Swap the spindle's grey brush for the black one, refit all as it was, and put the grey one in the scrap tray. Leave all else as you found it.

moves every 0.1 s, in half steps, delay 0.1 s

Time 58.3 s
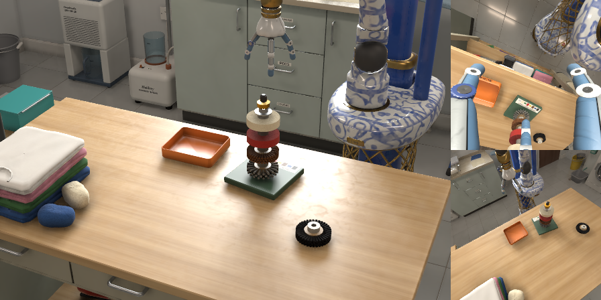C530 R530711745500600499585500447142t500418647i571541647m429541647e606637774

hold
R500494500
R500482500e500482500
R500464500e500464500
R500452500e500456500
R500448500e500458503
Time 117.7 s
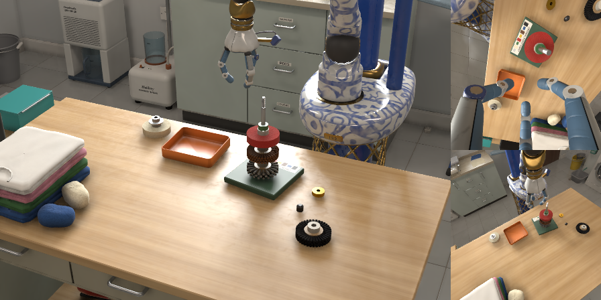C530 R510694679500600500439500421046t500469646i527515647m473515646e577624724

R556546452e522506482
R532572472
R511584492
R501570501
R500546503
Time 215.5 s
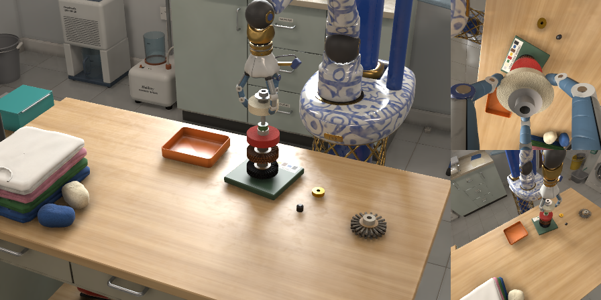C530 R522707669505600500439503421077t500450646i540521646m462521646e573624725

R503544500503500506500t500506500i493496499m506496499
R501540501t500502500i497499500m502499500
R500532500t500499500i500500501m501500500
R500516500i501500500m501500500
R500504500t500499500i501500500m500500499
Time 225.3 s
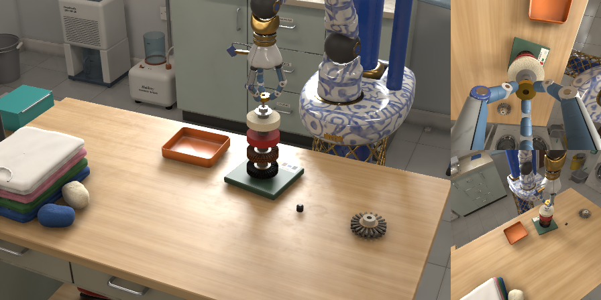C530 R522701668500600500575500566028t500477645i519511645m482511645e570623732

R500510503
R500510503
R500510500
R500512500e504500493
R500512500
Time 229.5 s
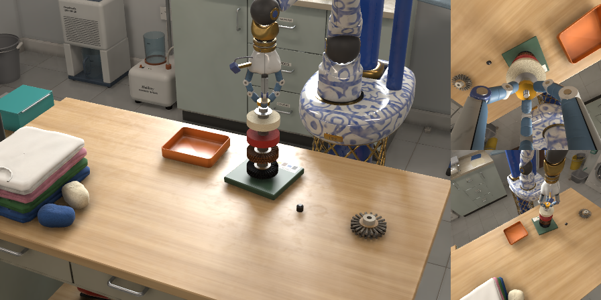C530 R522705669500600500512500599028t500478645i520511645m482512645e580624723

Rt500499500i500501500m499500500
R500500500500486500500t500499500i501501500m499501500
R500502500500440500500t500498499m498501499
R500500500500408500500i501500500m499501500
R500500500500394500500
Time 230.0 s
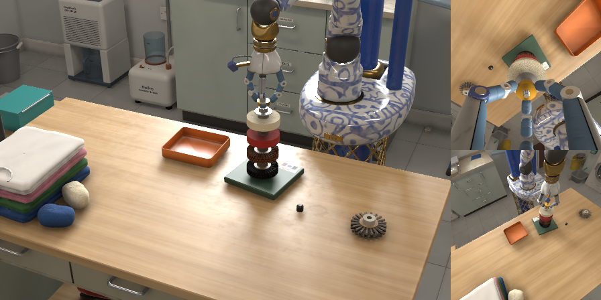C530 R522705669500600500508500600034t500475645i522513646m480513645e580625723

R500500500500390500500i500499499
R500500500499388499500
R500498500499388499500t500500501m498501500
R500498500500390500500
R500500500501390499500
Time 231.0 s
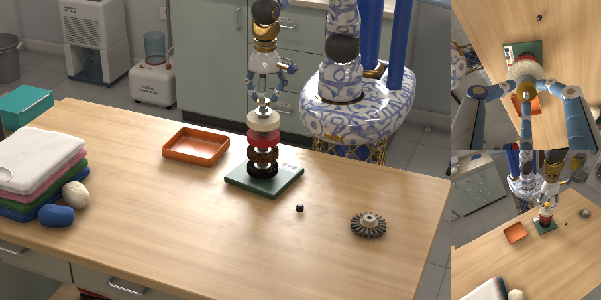C530 R522705669500600500409500459040t500473646i524514646m476514646e575623727

R500500500500388500500
R500498500500390500500i501501501
R500500500500390500500
R500500500500390500500
R500500500501390499500
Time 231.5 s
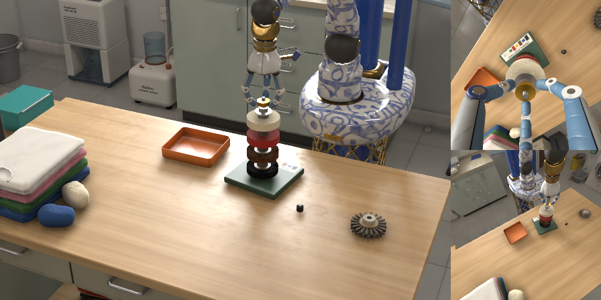C530 R522705669499600500490500401042t500471647i525515647m475515647e573623729

R500500500501388499500
R500500500500388497500
R501498501499390499500
R500498500500390500500
R500500500500388500500
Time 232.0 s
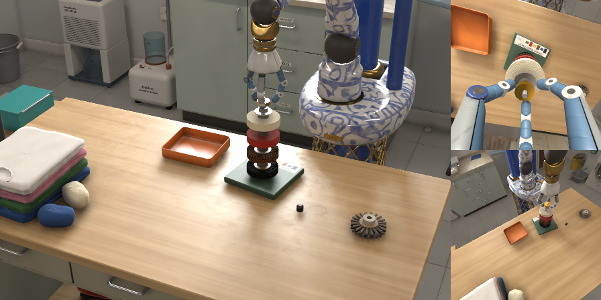C530 R522705669500600500574500433042t500471647i525515647m475515647e571623730

R500500500500388500500
R500500500500390500500
R500500500500390500500
R500500500500400500500t500506500i495497500m505497500
R500498500500418500500t500511500i490494500m510494500
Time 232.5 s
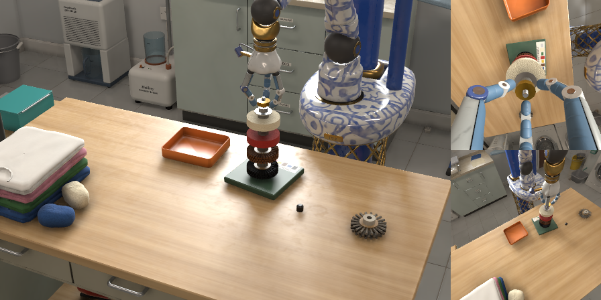C530 R522705668500600500592500539042t500472647i525515647m475514647e570623732

R500498500500448500500t500506498i492495497m507496497
R500500500501478499500t500512494i484490491m515491492
Rt500520489i475485483m524486484
Rt500522489i474484483m525485484
hold
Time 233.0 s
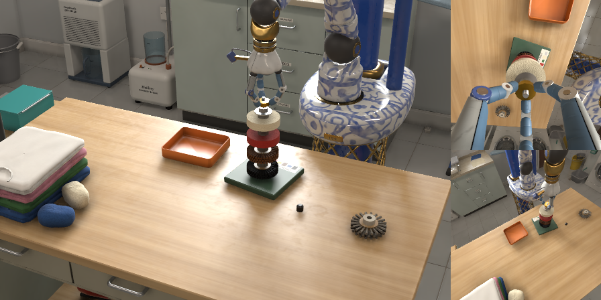C530 R522705669500600501575500566028t500478646i518512646m482511645e569623732

R500498500499514501500
R500498500499538501500i476483484
R500498500500566500500
R500498500500592500500
R500498500500606500500
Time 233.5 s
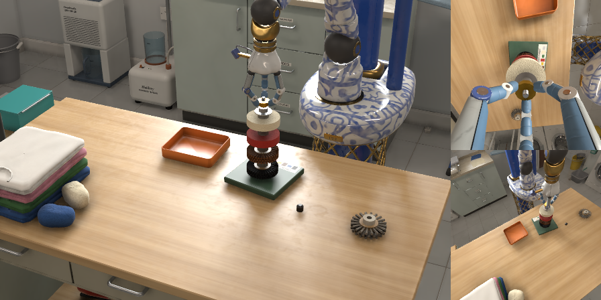C530 R522705668500600500594500535028t500478646i519511646m483511645e570623732

R501498501500610500500e511500492
R501498501500610500500
R501498501500612500500
R501498501500612500500
R503498503500612500500
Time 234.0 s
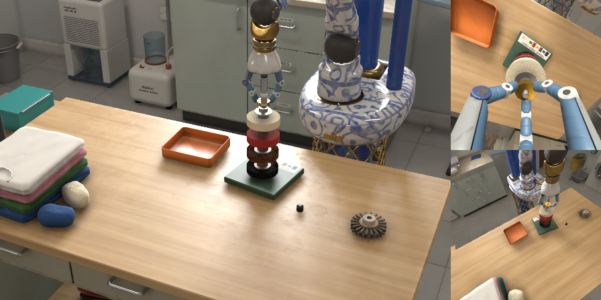C530 R522705668500600500584500446028t500477646i519511646m482511645e572623730

R503498503500610500500m523484485
R503498503500612500500
R503498503500612500500
R504498502500610500500
R504498502500610500500t500521489i477482484
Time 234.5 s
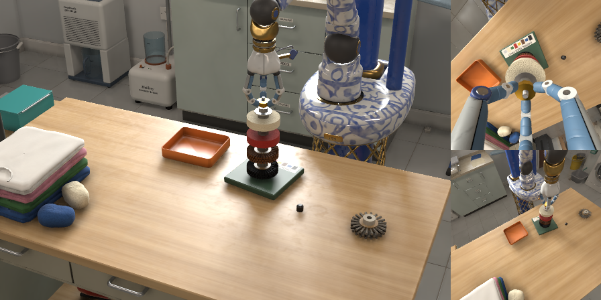C530 R521705668500600500485500401028t500478646i518512645m482511645e573623729

R504498502500610500500
R504498502500612500500
R504498502500612500500
R506498500500612500500
R506498500500612500500
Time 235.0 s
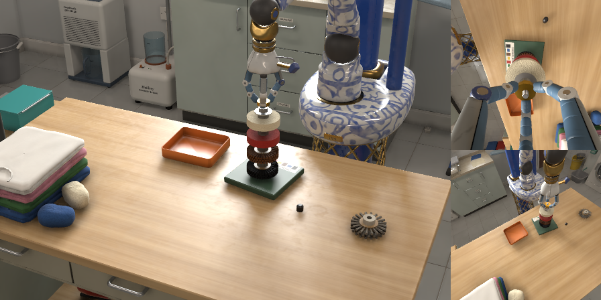C530 R521705669500600500407500463028t500478646i518512645m482511645e575623728

R506498500500610500500
R504498499500610500500
R504498499500610500500
R504498499500610500500e514502489
R504498499500612500500i477481484m523483484
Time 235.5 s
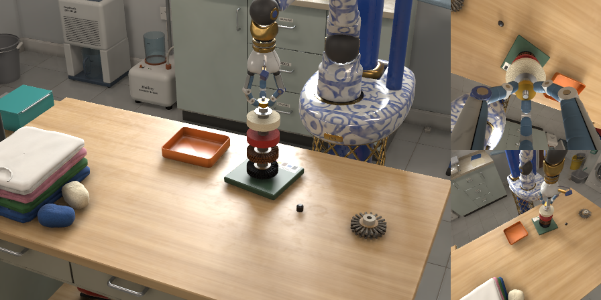C530 R521705669500600500421500561028t500478646i518511646m482511645e576624726

R504498499500612500500
R503498497500610503500
R503498497500610503500
R501498499500600500500t500511495i488490493m512491493
R501498499500580500500t500501500i499500500m500500501
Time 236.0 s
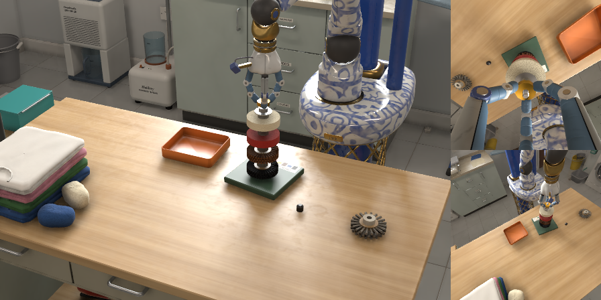C530 R522705669500600500512500599028t500477646i519511646m483511645e580624723

Rt500499500i500501500m499500500
R500498500500486500500t500499500i500501500m498500500
R499500499500440500500t500498499i500501499m498500499
R500500500500408500500t500498499i502501499m498501499
R500500500499394499500t500498500m498501500
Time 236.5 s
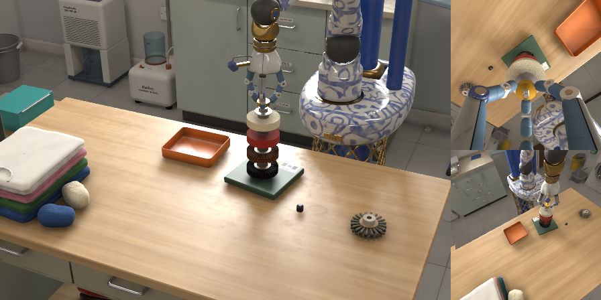C530 R522705669500600500508500600034t500474646i522514646m480512645e580624723

R500500500500390497500t500499500
R500498500501388499500i501500501m498501501
R500498500500388500500m498501501
R500500500500388500500i501500500
R500500500499388499500t500499501i501500500m498501500
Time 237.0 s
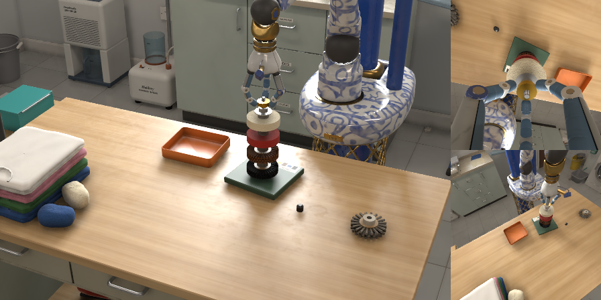C530 R522705669500600500418500558038t500473645i524514646m478514646e577624725

R500500500499390499500
R500500500500390500500t500499501i501501500m498500500
R500500500501390499500t500499500
R500500500501390499500t500499500
R500500500500390500500
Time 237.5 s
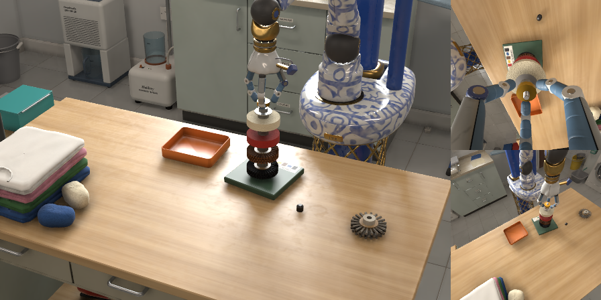C530 R522705669500600500409500459041t500472646i525514646m475514646e575623727

R500498500500388500500
R500498500501388499500
R500500500501388499500
R500500500499390499500
R500500500499390499500
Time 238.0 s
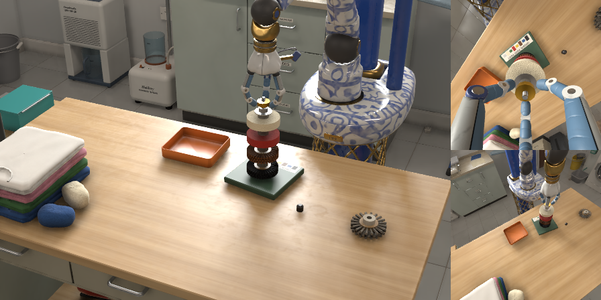C530 R522705668500600500490500400042t500471646i525515646m475514646e573623729

R500500500500390500500
R500500500500388500500
R500500500501388499500
R500500500501388499500
R500500500500390500500
